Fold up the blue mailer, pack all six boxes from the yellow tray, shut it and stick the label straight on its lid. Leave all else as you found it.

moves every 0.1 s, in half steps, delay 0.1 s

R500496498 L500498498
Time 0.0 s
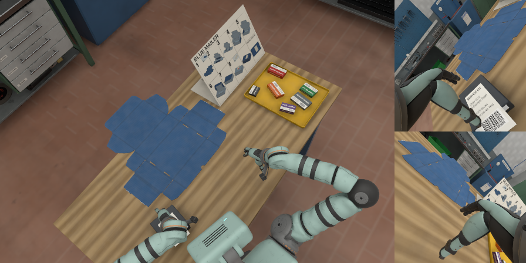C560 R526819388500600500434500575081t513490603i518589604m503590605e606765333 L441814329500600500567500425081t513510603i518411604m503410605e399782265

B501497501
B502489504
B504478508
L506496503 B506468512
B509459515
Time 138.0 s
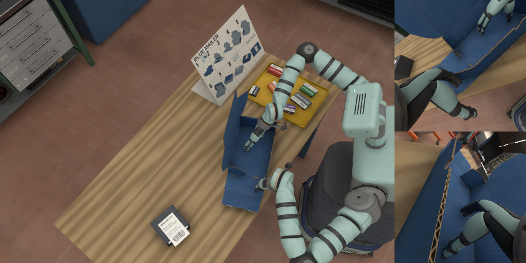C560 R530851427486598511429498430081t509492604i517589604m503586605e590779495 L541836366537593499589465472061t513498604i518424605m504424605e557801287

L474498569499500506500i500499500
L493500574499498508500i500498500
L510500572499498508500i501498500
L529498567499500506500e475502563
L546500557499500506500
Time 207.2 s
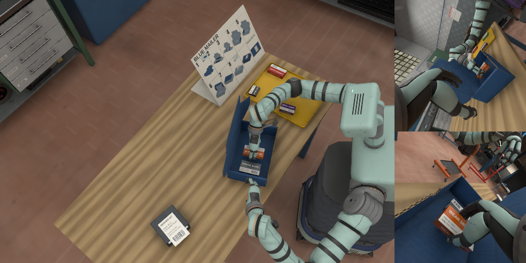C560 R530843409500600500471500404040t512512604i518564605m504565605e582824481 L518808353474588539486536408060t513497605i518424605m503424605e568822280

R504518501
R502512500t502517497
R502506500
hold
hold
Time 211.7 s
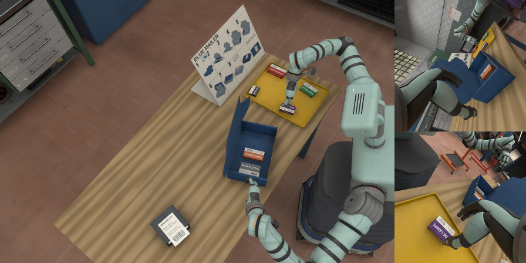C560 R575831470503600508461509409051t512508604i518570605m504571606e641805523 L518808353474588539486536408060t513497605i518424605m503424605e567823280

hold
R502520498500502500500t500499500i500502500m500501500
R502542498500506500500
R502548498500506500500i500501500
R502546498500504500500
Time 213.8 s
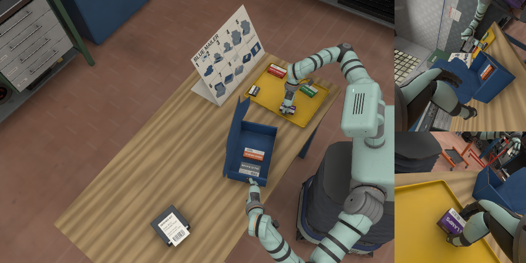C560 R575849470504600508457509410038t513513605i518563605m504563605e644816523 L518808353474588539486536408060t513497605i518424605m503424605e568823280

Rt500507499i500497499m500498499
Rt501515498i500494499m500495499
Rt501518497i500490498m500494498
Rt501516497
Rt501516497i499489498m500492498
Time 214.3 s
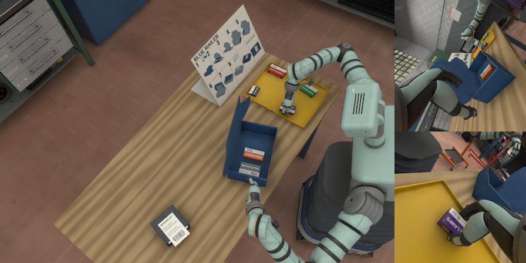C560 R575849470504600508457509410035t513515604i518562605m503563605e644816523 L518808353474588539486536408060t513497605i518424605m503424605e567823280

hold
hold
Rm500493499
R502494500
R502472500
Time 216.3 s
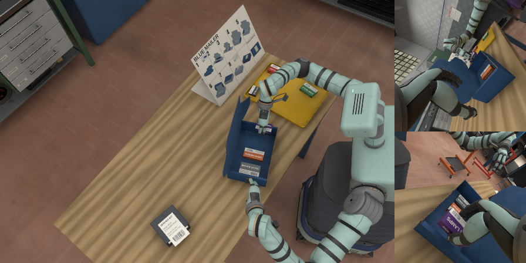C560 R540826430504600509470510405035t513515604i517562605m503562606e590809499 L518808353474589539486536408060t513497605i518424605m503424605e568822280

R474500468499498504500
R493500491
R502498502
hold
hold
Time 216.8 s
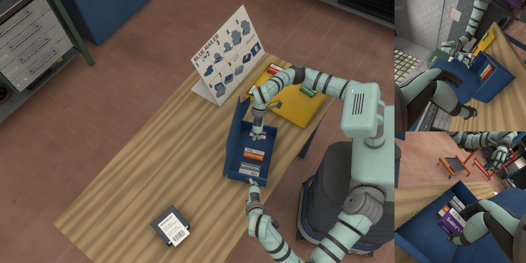C560 R534826424503600509471509405035t512515605i517562605m503562606e584810491 L518808353474588539486536408060t513497605i518424605m503424605e568822280

hold
hold
R502498502
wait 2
R502534500
R502570500
R502578500
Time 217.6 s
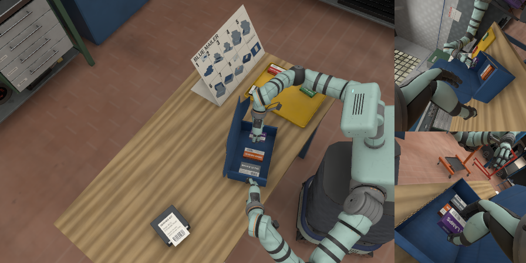C560 R534832424503600509471509405035t512515605i517562605m503562606e584812491 L518808352474588539486537408060t513497605i518424605m503424605e568822280

R502570500
R502550500
R504530501
R504518501
R502516500
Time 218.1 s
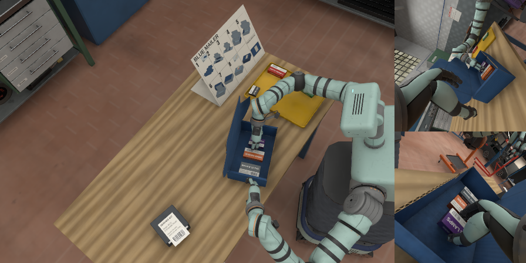C560 R534846424502600508471509405035t512514605i517562605m503562606e587823491 L518808353474588539486536408060t513497605i518424605m503424605e568822280

R502516502
hold
hold
hold
Rt501513498i500493499m501496499
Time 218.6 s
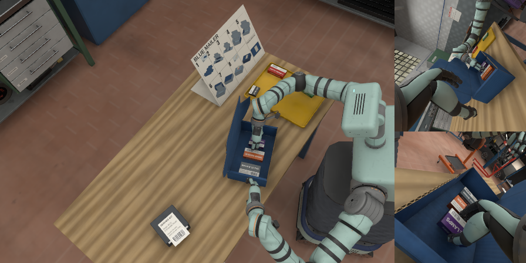C560 R534846423501600506471506405035t512514605i517561605m503561605e588824491 L518808353474588539486537408060t513497605i518424605m503424605e567823280

Rt500505500i500497500m500499500
R502514502t500499500i500501500m500501500
Rt500499500i500501500m500502501
Rt500499500i500502500m500503501
Rt500499500i500503500m500504501
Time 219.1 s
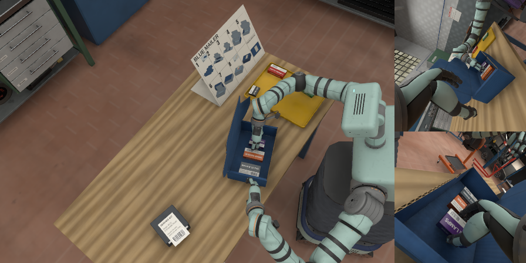C560 R534847423501600506471506405038t512511605i517562605m503561604e588825491 L518808353474588539486536408060t513497605i518424605m503424605e567823280

Rt500498500i500504500m500506501
Rt500498500m500507502
Rm500508502
Rm500509502
Rt500500499m500509502
Rm499510503
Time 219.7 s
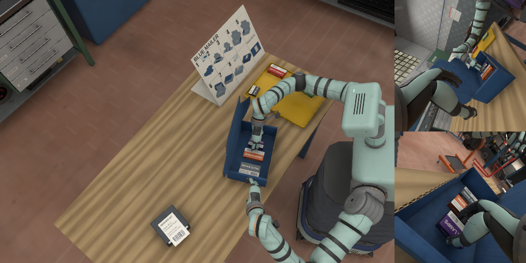C560 R534847424501600506471506405043t512508605i517566605m503562603e588825491 L518808353474588539486536408060t513497605i518424605m503424605e567823280

R502508500m499510503
R502488498m499511503
R502466498m500511502
R509450505502502498500i500501500m500503500
R522448513498504500500t500501501m501496499e504478513
R539452522496506501500t500502501
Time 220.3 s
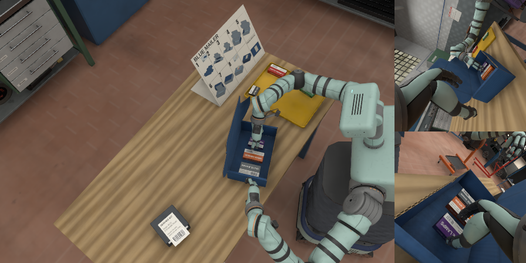C560 R534841424502600508470508405049t512509604i517566605m502573606e587820492 L518808352474588539486537408060t513497605i518424605m503424605e567823280

R550456531496508501500t500502500m501496499
R559460541496510501500
R566462546494512501500
R572466549494514501500
R575472551494514499500
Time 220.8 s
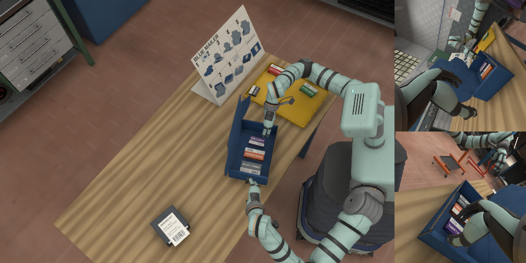C560 R546830432500600504463504407043t512512604i517567605m503568605e598814505 L518808353474588539486537408060t513497605i518424605m503424605e568823280

R571480553496512499500
R565488554498512500500e583490544
R561494555498512498500
R558498559498510498500
R560502563500510498500
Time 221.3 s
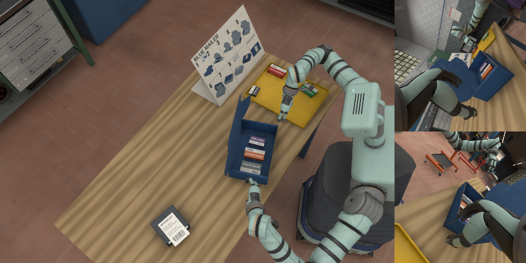C560 R565825446499600500451499413044t512511604i517567605m503568605e621810519 L518808353474588539486537408060t513497605i518424605m503424605e568823280

R561506569500512498500e618476521
R560506573500514498500e616496511
R560508573500512498500e603526501
R560508575500512498500e590552493
R559508579502512498500
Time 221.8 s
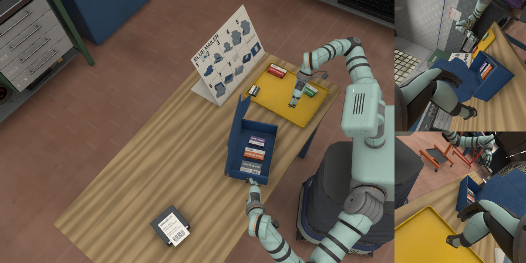C560 R583827466499600499441498419044t512511604i517567605m503568605e652809523 L518808353474588539486537408060t513497605i518424605m503424605e568823280

R556508577502512498500
R554508572503512496500
R551508568503510496500
R546506561502510498500
R541506554502510498500
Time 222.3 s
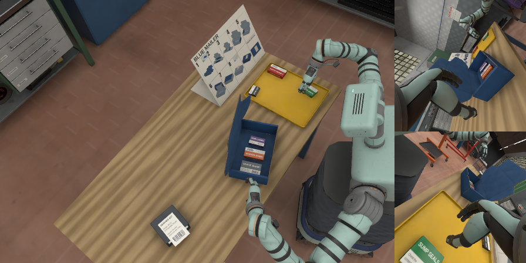C560 R597830487499600499432499427044t512511604i517567605m503568605e673823518 L518808353474588539486537408060t513497605i518424605m503424605e567823280

R534504545502508498500
R521502525
hold
hold
hold
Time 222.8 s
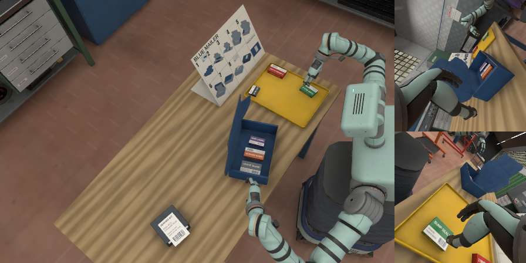C560 R604831496499600500428499430044t512511604i517567605m503568605e681826514 L518808353474588539486536408060t513497605i518424605m503424605e567823280

hold
hold
R500496498
hold
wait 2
R503518496t500494500i501506500m500506500e497522493
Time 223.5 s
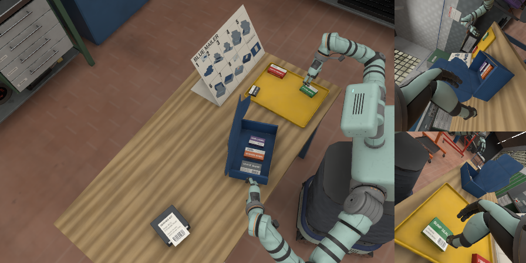C560 R604831496500600500428500430044t512511604i517567605m503568605e680825514 L518808353474588539486536408060t513497605i518424605m503424605e567823280

R503540496t500490500i501511500m500510500
R503548496
R501548496500502500500
R501542496
R502534498
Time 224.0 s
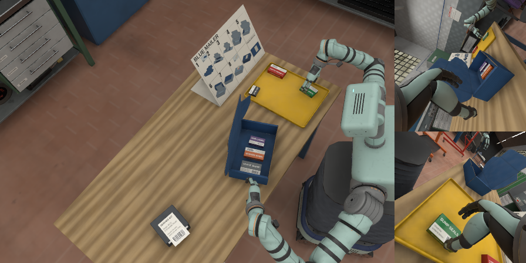C560 R604840495500600500428500431062t512502604i518577605m503577605e682834510 L518808353474588539486536408060t513497605i518424605m503424605e567823280

R502528500e496528485
R502522498
R502512498
hold
hold
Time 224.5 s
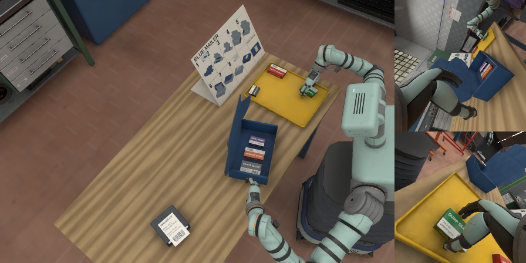C560 R604849495500600500428500431064t512501604i518578605m503578605e682840507 L518808353474588539486536408060t513497605i518424605m503424605e567823280

hold
Rt501507500i500495500m500495500
hold
Ri500495500m500495500
Rt500506500i500495500m500495500
Rt500505500i500495500m500495500
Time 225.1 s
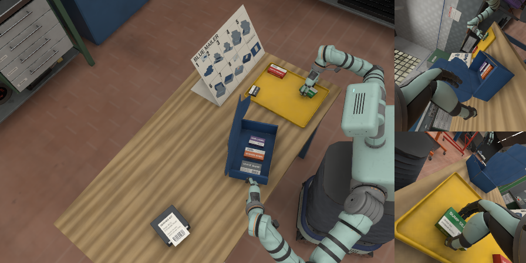C560 R604849495500600500428500431054t513507604i518573605m503573605e682840507 L518808353474588539486536408060t513497605i518424605m503424605e567823280

Rt500505500i500495500m500495500
Rt499500500i499500500m501500500
Rt500507500i500497500m500499500
Rt501513499i500493500m500497500
Rt501518498i500489499m500495499
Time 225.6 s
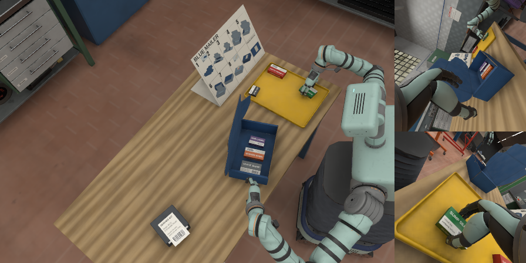C560 R604849495500600500428500431047t513510604i518570605m503570605e682840507 L518808353474588539486536408060t513497605i518424605m503424605e567823280

Rt501516498m500494499
Rt501517498i499488499m500493499
hold
Rt501517497
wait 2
R502482500
R502456500
R499446496
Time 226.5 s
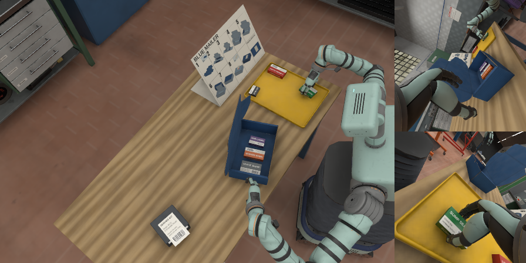C560 R604848495500600500428500431045t513512605i517569606m503569605e682839507 L518808353474589539486536408060t513497605i518424605m503424605e567823280

R492452489500498500500
R483460479500494500500
R473464466500492500500e458474528
R462466454498490500500
R453468445498488502500
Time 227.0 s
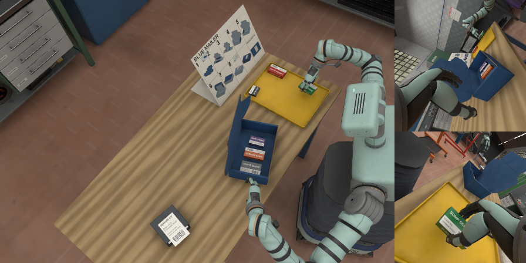C560 R601837492500600500430501429045t513512605i517569606m503569605e676829515 L518808353474588539486536408060t513497605i518424605m503424605e567823280

R447470436500486502500
R442470429500484502500
R436474426498484502500e408442523
R433476422498482502500e397446515
R433480422497484504500e387464502
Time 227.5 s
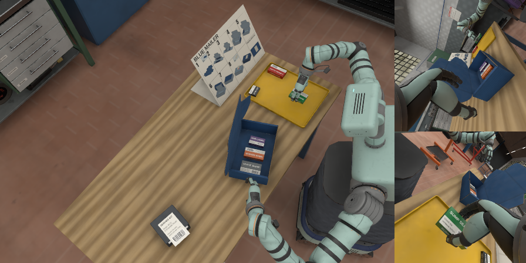C560 R586829475501600501440501420045t513512605i517569606m503569605e655813523 L518808353474589539486536408060t513497605i518424605m503424605e567823280

R433482422497484504500e378494490
R435486422497484504500e372518477
R438490424497486504500e378526466
R440492427500486502500e389524460
R442496429500488502500e396520453
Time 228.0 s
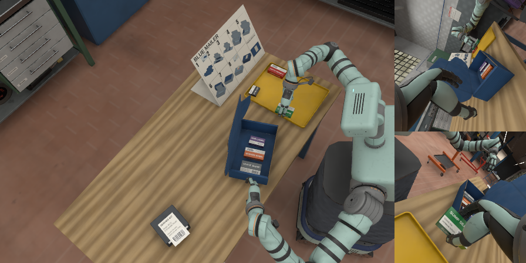C560 R565825451501600500453501411045t513512605i517569606m503569605e622810519 L518808353474589539486536408060t513497605i518424605m503424605e567822280

R440498427497488504500e405520446
R438498426497488504500e408518436
R436498424500488502500
R436500424500490502500
R440500427499490504500
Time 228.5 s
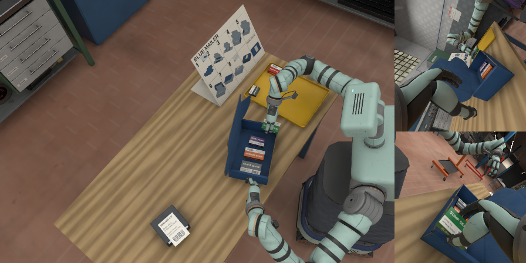C560 R548825431501600500464501407045t513512605i517569606m503569605e596813504 L518808353474589539486536408060t513497605i518424605m503424605e568822280

R443502431499490504500
R450502438500490502500
R457500447500492502500
R471498463
R490498482497498504500
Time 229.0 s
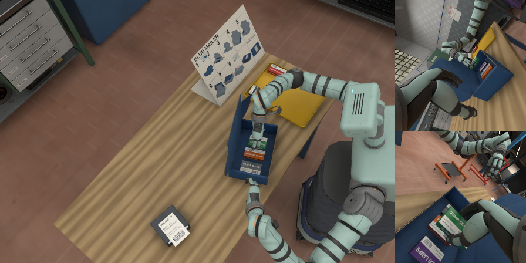C560 R532826414501600501473501404045t513512605i517569606m503569605e581812485 L518808353474589539486536408060t513497605i518424605m503424605e568822280

hold
hold
hold
hold
R502524500
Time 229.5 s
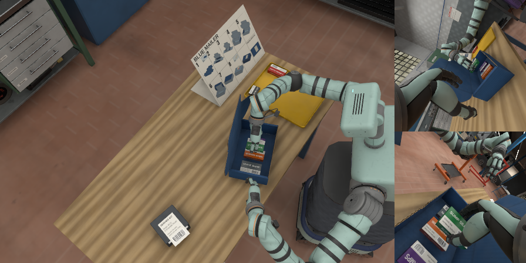C560 R531826411500600500473500404045t513512605i517569606m503569605e580812483 L518808353474588539486536408060t513497605i518424605m503424605e568822280

R502550502
R502556502e509548495
R504552503
R504540501
R504526501
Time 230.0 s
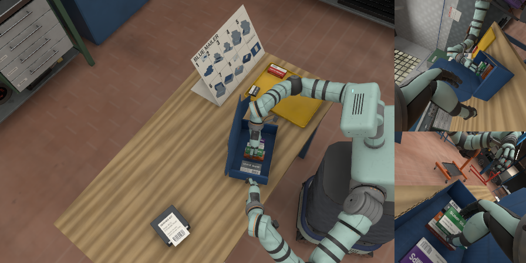C560 R530838412500600500473500404045t513512605i517569606m503569605e582821483 L518808353474588539486536408060t513497605i518424605m503424605e568823280

R502516502
R502512502
R502506500
hold
hold
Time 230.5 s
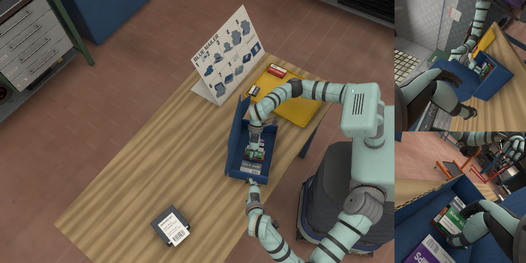C560 R530844412500600500473500404045t513512605i517569606m503569605e583825483 L518808353474588539486536408060t513497605i518424605m503424605e568823280

Rt500517497i501489498
hold
hold
R504496503
hold
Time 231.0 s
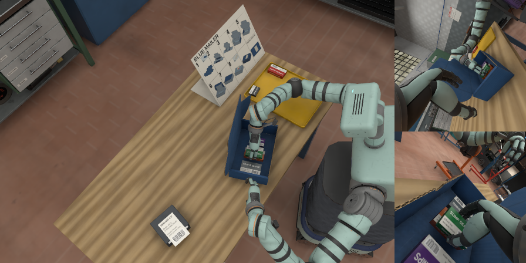C560 R530844412500600500473500404045t512512605i519568605m503569605e583825483 L518808353474588539486536408060t513497605i518424605m503424605e568823280

R504496503
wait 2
Rt501513498i499492499m500495499
Rt500504500i500497500m500498500
Rt500499500i500501500m500501500
Rt500499500i500501500m500502500
Rt500499500i500502500m500502500
Rt500498500i500502500m500503500
Rt500496500i500504500m500504500
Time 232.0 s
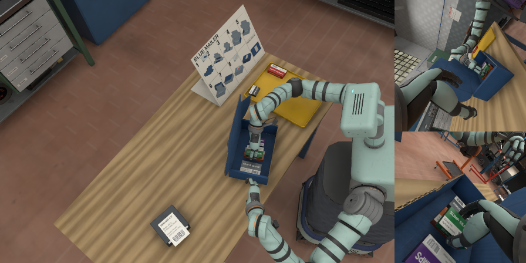C560 R531844412500600500473500404049t512509605i519570605m503571605e583825483 L518808353474588539486536408060t513497605i518424605m503424605e568823280

Rt500497500m500502500
Rt500497500i500502500
Rt501499500
Ri499499500
hold
R502494502
R502472502
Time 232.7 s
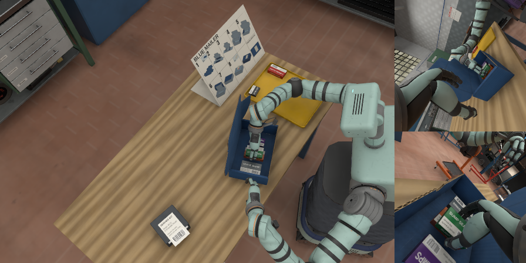C560 R531844412500600500474500404055t513505605i518573605m503574605e583825483 L518808353474588539486536408060t513497605i518424605m503424605e568823280

R504448503
R506426511
R509416523
R517440539500502500500
R523474554500504500500
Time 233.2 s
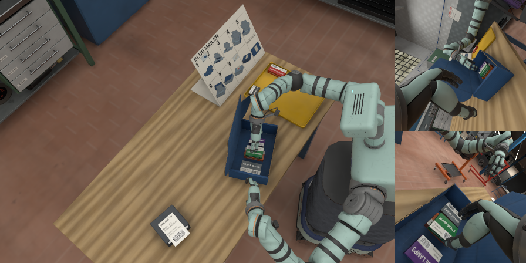C560 R532827415499600500473500404055t513505605i518573605m503574605e581815486 L518808352474588539486537408060t513497605i518424605m503424605e568823280

R530488573500506498500
R536490586500508498500e548506559
R541494593500510500500
R543496597500510498500
R542496599500510498500
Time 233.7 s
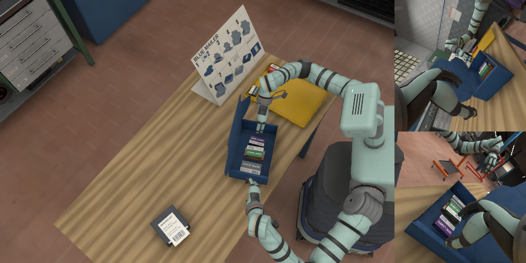C560 R541825437499600500466499406055t513505605i518573605m503574605e593814501 L518808353474588539486537408060t513497605i518424605m503424605e567823280

R539496597500510498500
R535498594500508498500
R533500592500508498500
R533502592502510498500e566498530
R533504596502510500500
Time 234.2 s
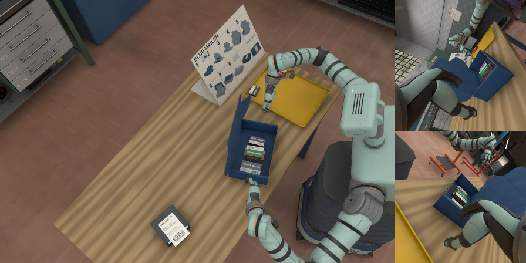C560 R550825464500600499458499409055t513505605i518573605m503574605e614811516 L518808353474588539486537408060t513497605i518424605m503424605e567823280

R530506597500508500500
R530506597500508498500
R530506597502508498500
R530508597502510498500
R529508595500510498500
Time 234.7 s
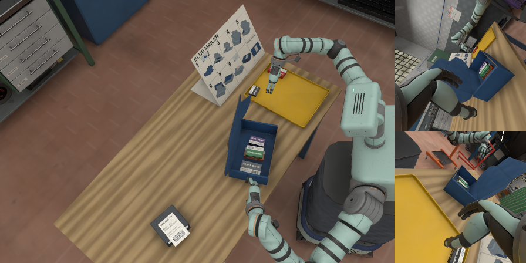C560 R558827490499600499450499413055t513505605i518573605m503574605e634809522 L518808353474588539486537408060t513497605i518424605m503424605e568823280

R529508593500508500500
R528508589502508500500
R526508583502508498500e518504501
R523508576502508498500e506504501
R522506572502506498500
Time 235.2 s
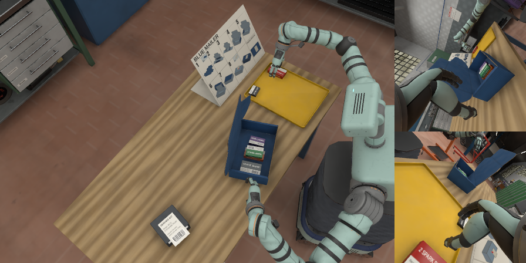C560 R565829515500600499443499418055t513505605i518573605m503574605e644806524 L518808353474588539486536408060t513497605i518424605m503424605e568823280

R519504561502506500500
R517504551
R512502530
R507500509502502498500
hold
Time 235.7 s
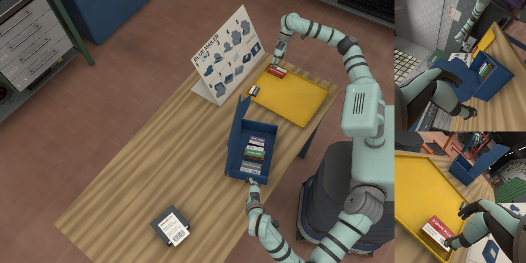C560 R569831528499600500441499420055t513505605i518573605m503574605e646806524 L518808353474588539486536408060t513497605i518424605m503424605e568823280

hold
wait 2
R503496496
R501496494
hold
R502498498
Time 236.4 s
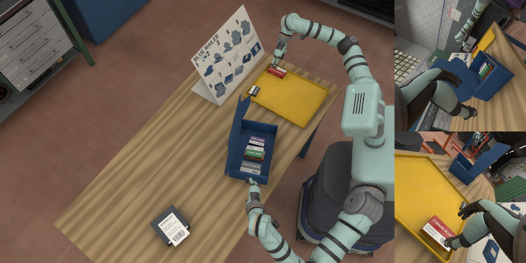C560 R569831527500600500440500420055t513505605i518573605m503574605e646805524 L518808353474589539486536408060t513497605i518424605m503424605e568823280

hold
hold
R502518498i500501500
R503540496500498500500
R503548496
R502546498
